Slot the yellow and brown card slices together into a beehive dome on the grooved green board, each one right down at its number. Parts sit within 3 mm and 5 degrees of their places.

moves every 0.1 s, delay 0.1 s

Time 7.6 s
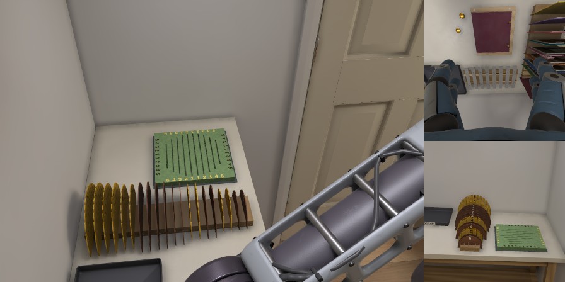C540 R506650291499600500512500401126t518426647i518574647m482574647r482426647e587554327

hold
B505500500
B518500500
B532500500
B537500500
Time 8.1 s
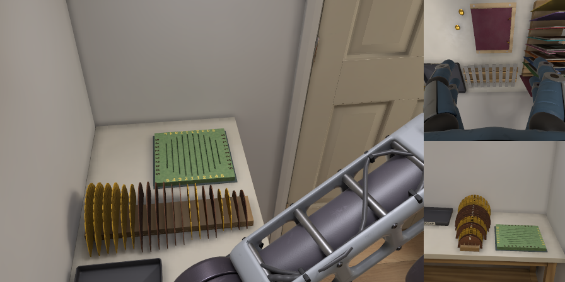C540 R502650290499600500512500401126t518426647i518574647m482574647r482426647e584554327

B531500500
B516500499
B503500492
B497500477
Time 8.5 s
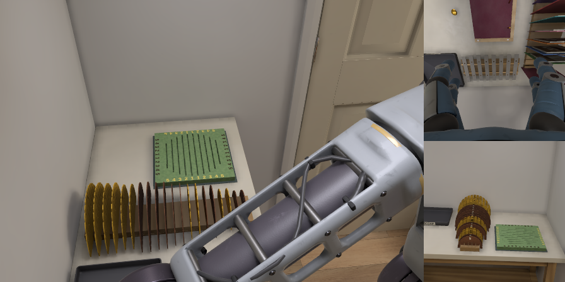C540 R491650289500600500512500401126t518426647i518574647m482574647r482426647e571554326

B498500460
B500500445
B500500436
B500500433
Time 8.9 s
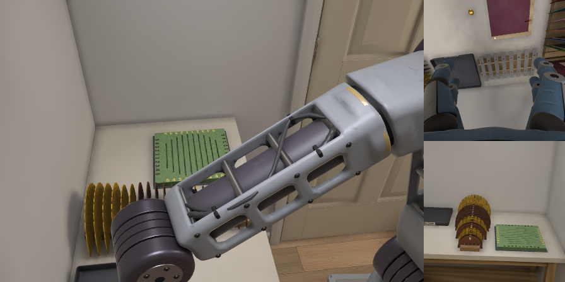C540 R486650313499600500499500400126t518426647i518574647m482574647r482426647e571554336

B500500436
B500500444
B500500456
B500500472
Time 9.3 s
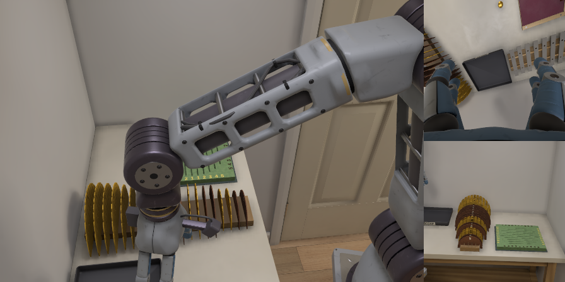C540 R483650347499600500481499402126t518426647i518574647m482574647r482426647e571554355

B501500488
hold
hold
hold
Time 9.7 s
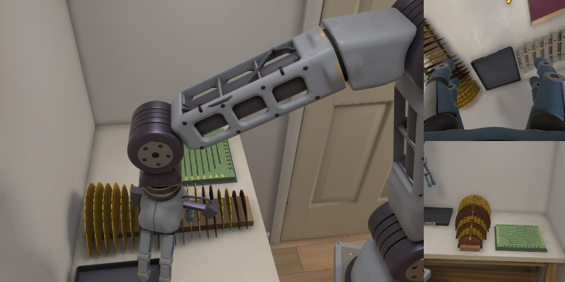C540 R483650354499600500477500403126t518426647i518574647m482574647r482426647e571554361

hold
R505503511499505501500t500502500i500498500m500498500r500502500
R510506523498510502500t500505500i500495500m500495500r500505500
R515507534498514503500t500509500i500491500m500491500r500508500
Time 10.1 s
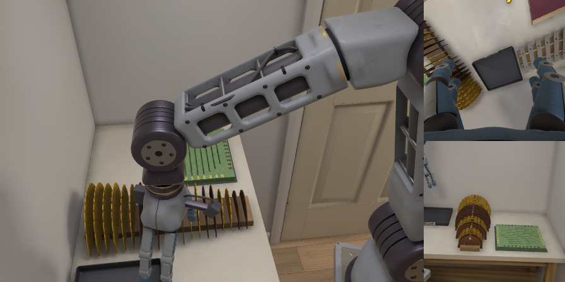C540 R484651357498600499472498404126t518427647i518573647m482573647r482427647e572554361

R517509539498516503500t500510500i500490500m500490500r500510500
R518510541497517503500t500510500i500489500m500489500r500511500
R518510541497518503500t500508500i500489500m500489500r500511500
R519510542497518503500t500506500i500489500m500489500r500511500
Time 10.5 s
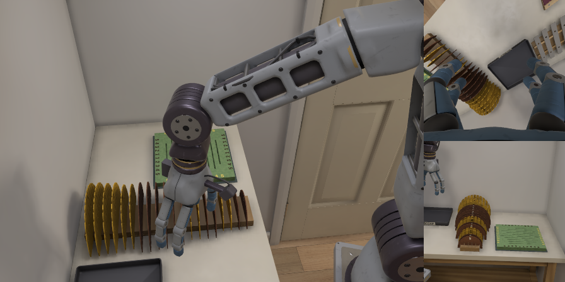C540 R491655373493600495451493413105t518439647i518560647m482560647r482440647e579553364

R519510542497517503500t500505500i500489500m500489500r500511500
R518510541498517503500t500505500i500489500m500489500r500511500
R518510541498518503500t500507500i500489500m500489500r500511500
R518510541498518503500t500508500i500489500m500489500r500511500
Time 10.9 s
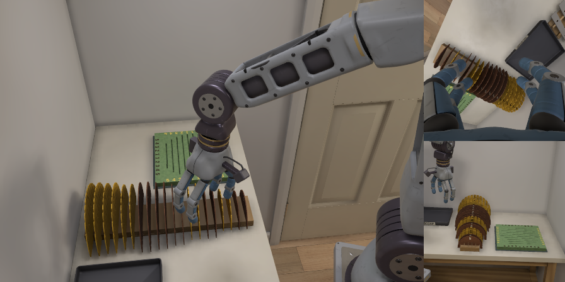C540 R499659391487599493430486430085t518446647i518547647m482547647r482452647e584552367

R518511541498518503500t500509500i500489500m500489500r500511500
R518513540497517503500t500509500i500488500m500488500r500512500
R517515540497517504500t500509500i500488500m500488500r500512500
R517520538498518503500t500508500i500488500m500488500r500512500
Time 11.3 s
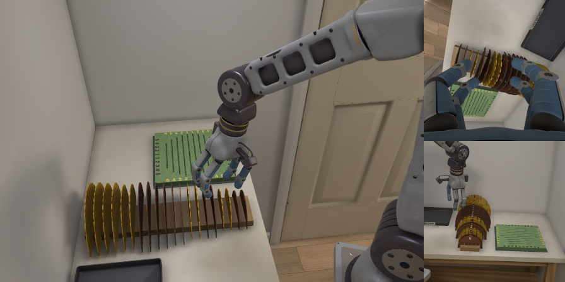C540 R506664409480598492415479451061t518457647i518534647m482534647r482465647e585552369

R516524534498518503500t500509500i500488500m500488500r500512500
R513531528497517503500t500510500i500488500m500488500r500512500
R510534521498517503500t500511500i500488500m500488500r500512500
R506533512499514502500t500511499i500494499m500494499r500506499
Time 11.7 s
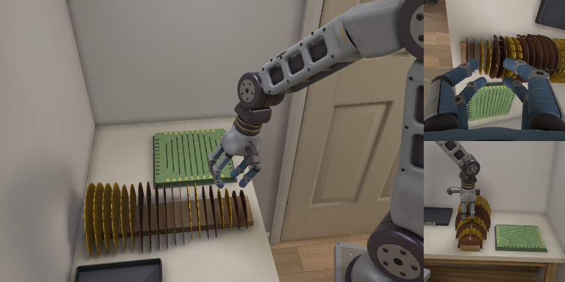C540 R512676423474596494407473476036t518468647i518521647m482521647r482479647e581553376

R503526505499510502500t500511499i500494499m500494499r500506499
R501515501499506501500t500512500i500495500m500495500r500505500
Rt500512500i500496500m500496500r500504500
Rt500502499i500495498m500495498r500505498
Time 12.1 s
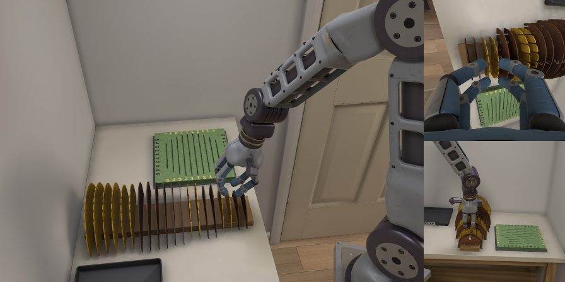C540 R513685425471596496405471489015t518482647i518513647m482513647r482486647e576555383

Rt500501500i500499500m500499500r500501500
Rt500502500
Rt500504499i500497499m500497499r500503499
R499500500t500508497i500490496m500490496r500510496
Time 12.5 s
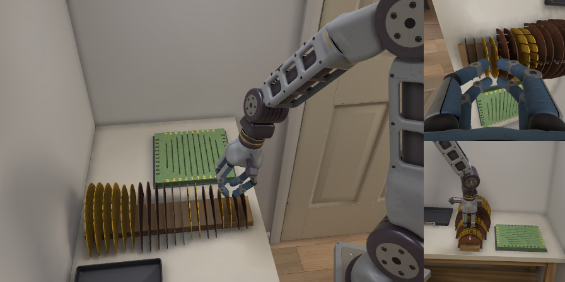C540 R513685425471596496405471488009t518486646i518512647m482512647r482488647e576555383

Rt500501500i500501500m500501500r500499500
R499500500t500501500i500498499m500498499r500502499
Rt500498502i500506502m500505502r500495502
hold
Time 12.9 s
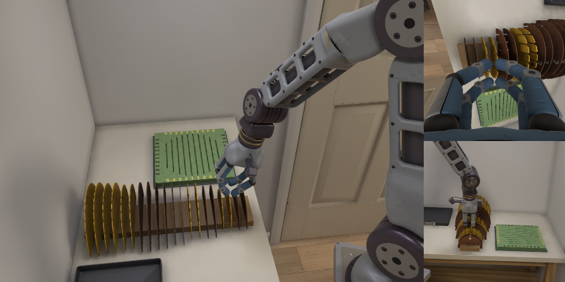C540 R513685425471596496405471488003t518489645i518508645m482508645r482491645e576555383

hold
R500508501i500502501
R501516503
R501519504
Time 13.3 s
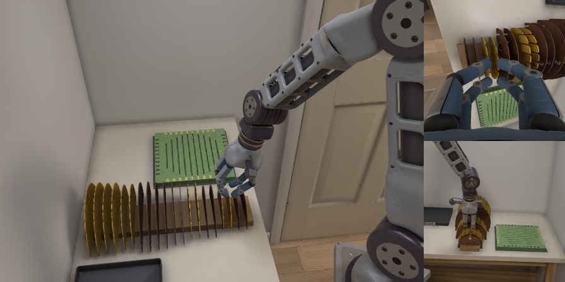C540 R513687425471596496405471488007t518488647i518512646m482511646r482488646e575555383

R501517504
R500515502
R500512501
R500508500
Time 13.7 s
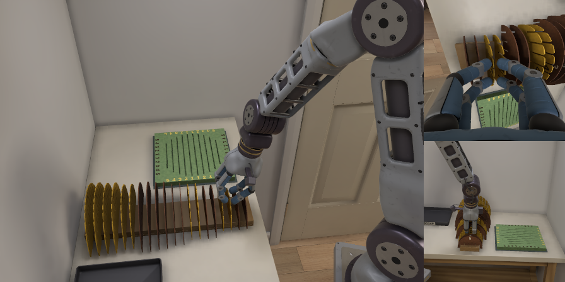C540 R513694427471596496405471489007t518488647i518512646m482512646r482488646e571558389

R500505500
hold
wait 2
Rt500503500i500498500m500498500r500501501
Rt500505500i500496500m500496500r500503501
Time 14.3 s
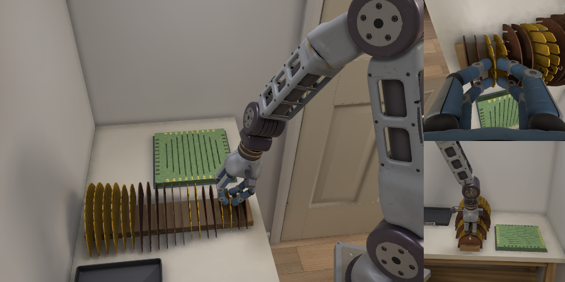C540 R513696427471596497405471488006t518488647i518511646m482511646r482490646e570559390

Rt500505500
Rt500505500i500496500m500496500r500498501
Rt500502499i500497499m500497499r500502499
Rt500506497i500490496m500490496r500509496
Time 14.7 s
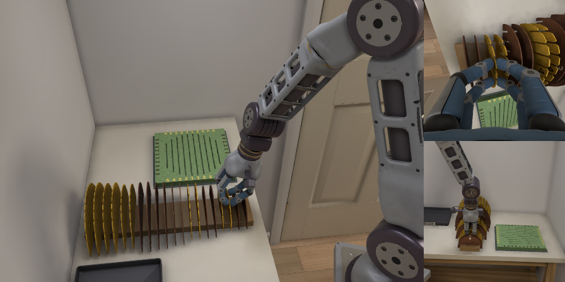C540 R513696427471596497405471488000t518493647i518509647m482509647r482492646e569559390

R499499499500500496500t500510494i500485492m500485492r500515493
R498497498501500490500i500484492m500484492r500515493
R497495499502500484500m500485492
R497495500502500481500i500486493m500486493
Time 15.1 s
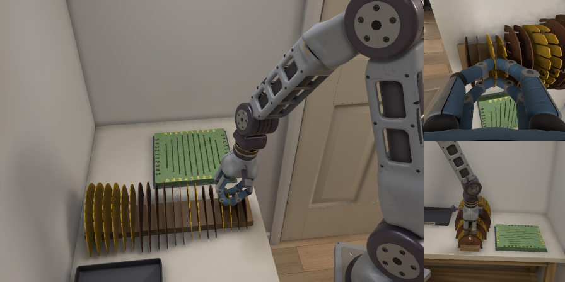C540 R513695426480598497403480488000t518494646i518507646m482507646r482494646e568559389

R497493501502500483500
R499488501502500490500
R500484501
R501490500
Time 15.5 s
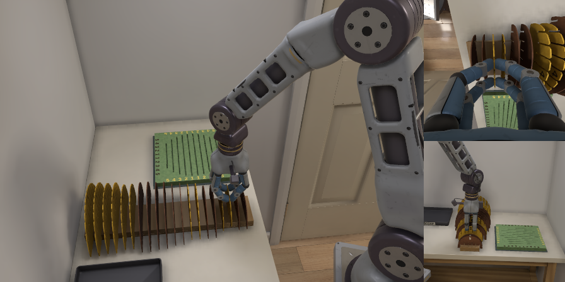C540 R513691426500600500401500488000t518494646i518507645m482507646r482494646e564560388

R500497500
hold
R500500500
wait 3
R500501500
hold
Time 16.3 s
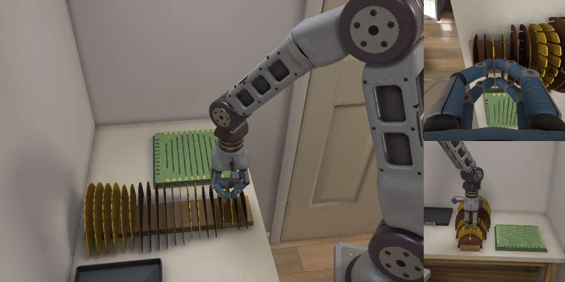C540 R513689426500600500401500488000t518494646i518507645m482507646r482494646e565559387

hold
hold
R499497510
R498494522
R496494535499500500500
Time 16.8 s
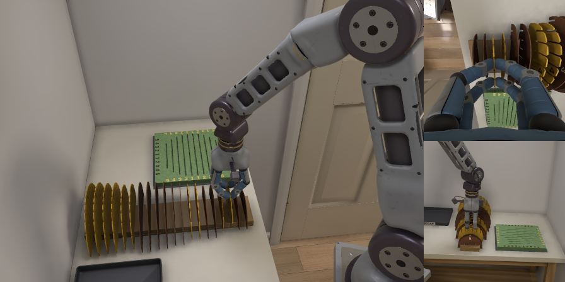C540 R513689428500600500401500488000t518494646i518507645m482507646r482494646e565559387

R495495542
R494496548498500500500
R494496549
R494498549499500499500
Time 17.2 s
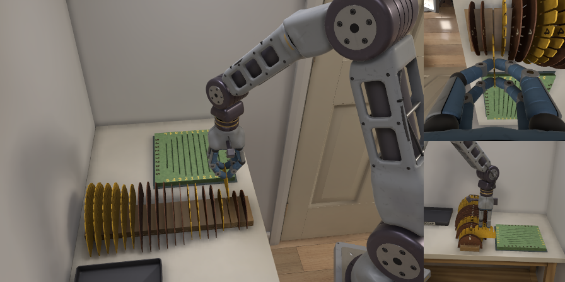C540 R511687445500600498401500488000t518494646i518507645m482507646r482494646e562563396

R494499548499500499500
R494502549498500500500
R494502549
R494503547499500500500
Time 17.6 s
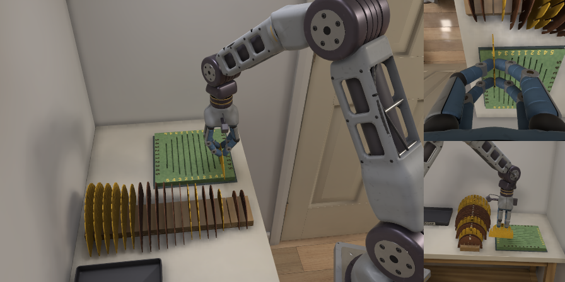C540 R508686466501600495401500488000t518494646i518507645m482507646r482494646e558570409

R495504543499500500500
R496505534
R497503525i500488494r500515492
R499501513
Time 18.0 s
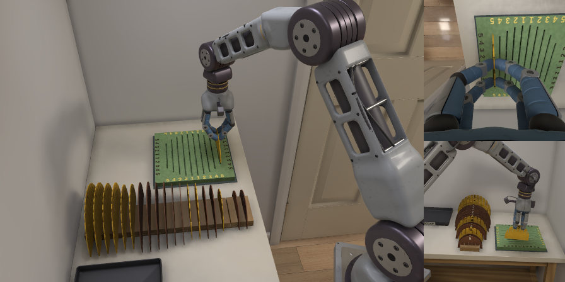C540 R506688484501600493401500488000t518494646i518507645m482507646r482494646e554580421

R500501504
hold
hold
R500505500
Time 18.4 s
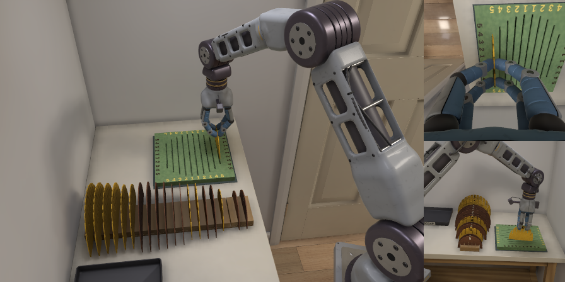C540 R506688488501600494401500488000t518494646i518507645m482507646r482494645e553582423

R500509501500501500500
R500508501
R500504501
R500506500
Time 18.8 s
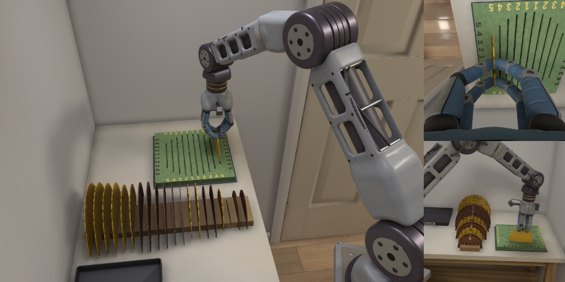C540 R506691488501600494401500489000t518494646i518507645m482507646r482494645e553583424

R500508501
R500507503
R500505504
R501506501503500500500
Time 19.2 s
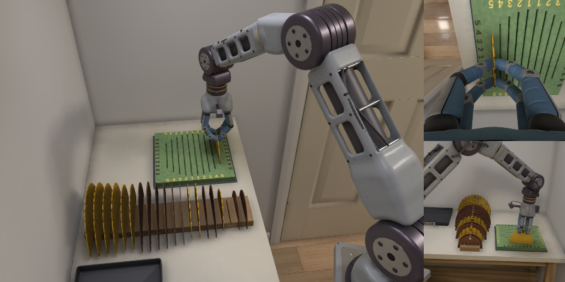C540 R506693489501600494401500489000t518494646i518507645m482507646r482494645e552584425

R501507498505500501500
R502507496505500501500
R503506496504500500500
R502504497503500500500
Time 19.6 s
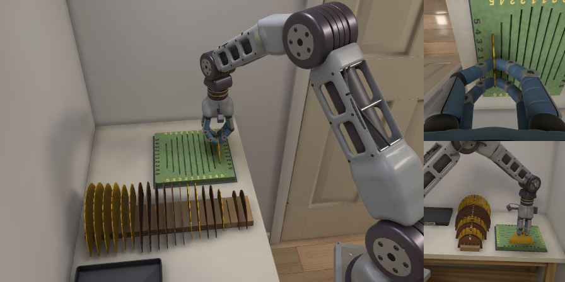C540 R506696488500600499401500489000t518494646i518507645m482507645r482494645e553583424

hold
R500501500
hold
Rt500507497i500491497m500490496r500511495
Rt500502499i500497499m500496499r500504499
Rt500499500i500501500m500501500r500499500
R500500500
R500499500t500499500i500501500
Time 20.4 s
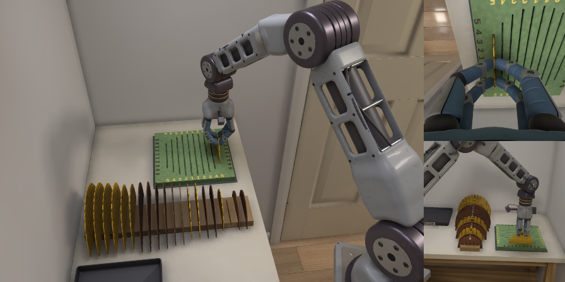C540 R507696488500600501401500489000t518492646i518508645m482508646r482493646e553582423

R500489499i500501500m500501500r500499500
R500477496t500499500
R497469487500500501500r500499499
R495471476499500503500t500498500i500501500m500501500r500498500
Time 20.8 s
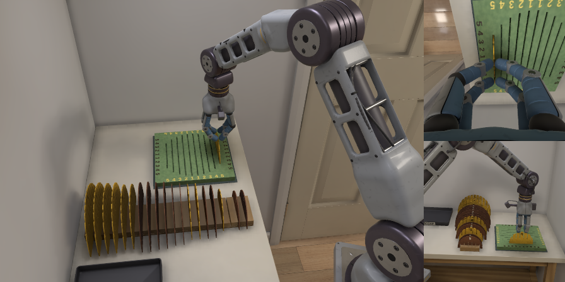C540 R506689486500600501401500489001t518491646i518509645m482509646r482492646e554580421

R492480464499500505500t500498500m500502500
R491490455499500506500i500502501r500498501
R489495450499500507500m500502501r500498501
R490497450498500508500t500499501i500502501
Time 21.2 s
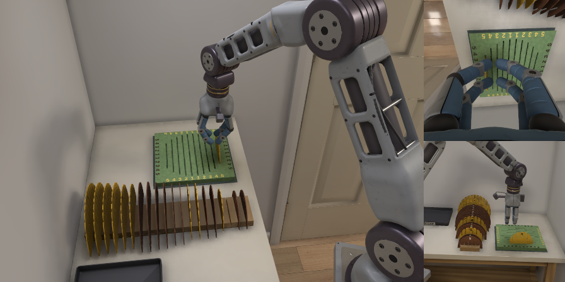C540 R503682470492600500401492489005t518489646i518510646m482511646r482490646e558571410

R490498450498500508500
R490498450498500508500t500499500
R489497450499499508500
R490498451499499508500
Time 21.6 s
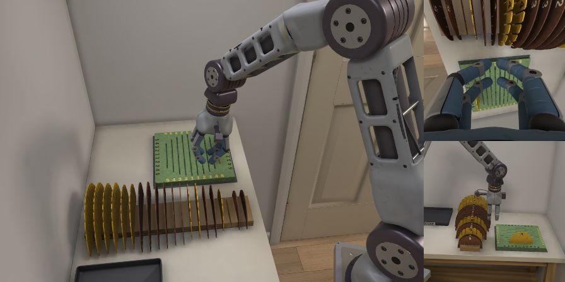C540 R498681448480598498403480489007t518488647i518511646m482512647r482489646e563563397

R490499453498500507500
R491501457498500505500
R493505466499500503500
R495508477
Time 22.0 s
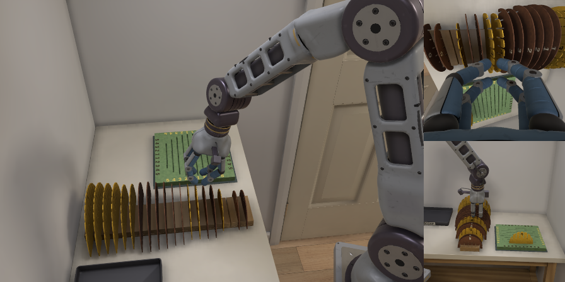C540 R494681428472596497405472489007t518488646i518511646m482512647r482489646e566559387

R497506488
hold
hold
hold
hold
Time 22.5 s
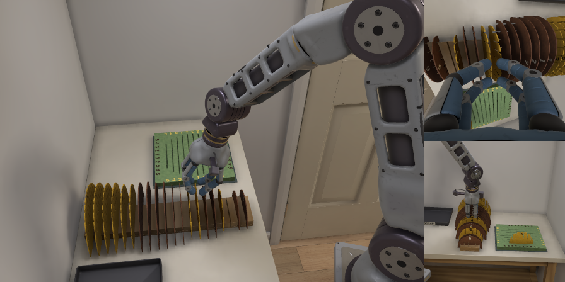C540 R493683424471596497405471489007t518488646i518511646m482512647r482489646e566558385

R500504500
R500509500
R500511500
R500511500
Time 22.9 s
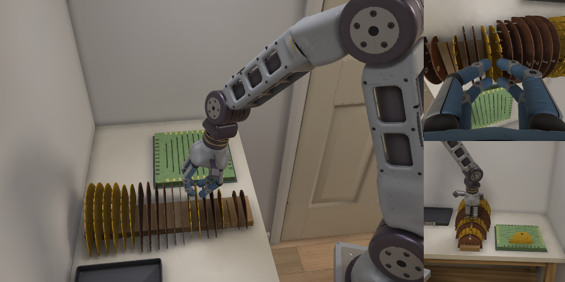C540 R493685424471596496405471489007t518488646i518511646m482512647r482489646e565559386

R500511500
R500510500
R500507500
R500504500
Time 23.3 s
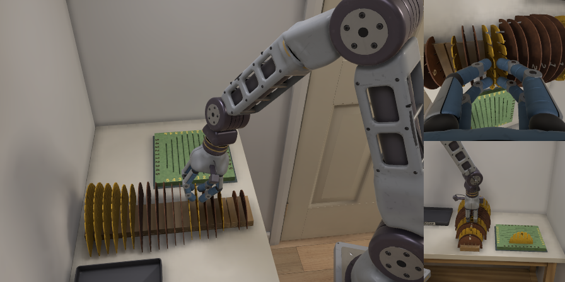C540 R493690424471596496405471489007t518488646i518511646m482512647r482489646e562560388

hold
R500502500r500498501
hold
Rr500497501
Rt500501500i500499500m500498500r500499501
Rt500504500i500495500m500495500r500503501
Rm500495500
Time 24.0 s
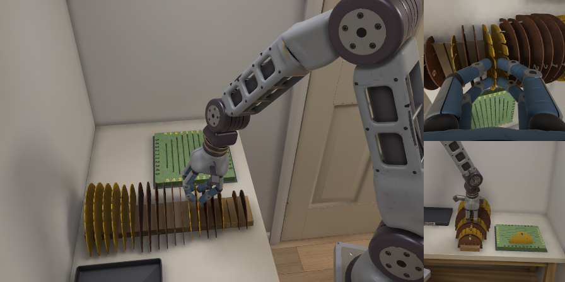C540 R493690424471596497405471489006t518489646i518511646m482511647r482491646e562561388

Rt500504500i500495500m500494500r500503501
Rt500504500i500500499m500499499r500498500
Rt500501499i500497498m500496498r500502499
R499501499500500499500t500505498i500490496m500490495r500509496
R498498499500500492500t500508495i500484493m500483492r500515493
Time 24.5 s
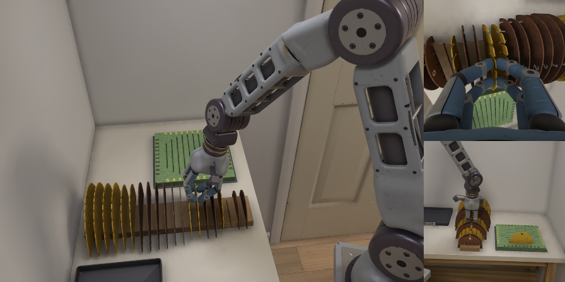C540 R493690424471596497405471489000t518493647i518509647m482509647r482493646e562561388

R497495499501500485500t500510495i500483492m500482491r500516492
R497495500502500481500m500483492
R497494501503500481500i500485493m500484492r500516492
R498489501502500488500
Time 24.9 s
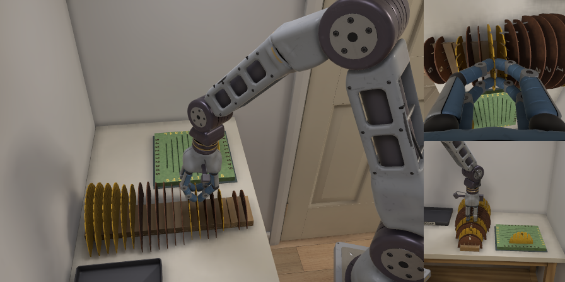C540 R492689424489599498401489489000t518493646i518506646m482506646r482493646e557562388

R500483500501500496500
R501488500
R500496500
hold
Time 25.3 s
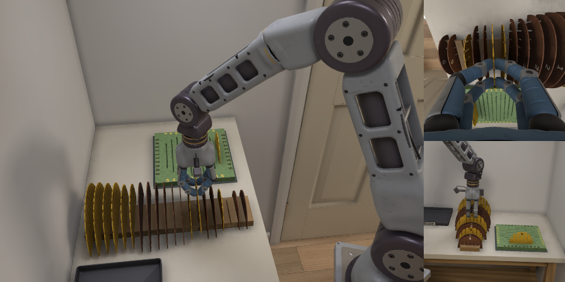C540 R492684424500600500401500488000t518493646i518506646m482506646r482493646e556562386

hold
R498497512
R497494525
R496494538499500500500
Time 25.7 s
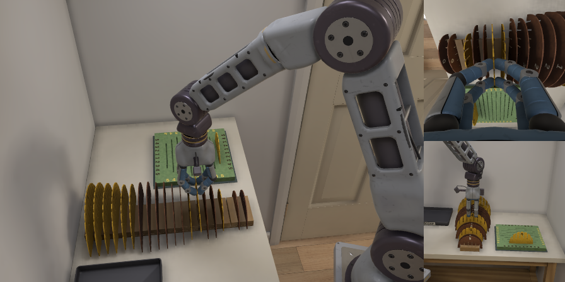C540 R492683426500600500401500488000t518493646i518506646m482506646r482493646e556563387

R495495547
R494497552498500499500
R495497553
R498499554499500500500
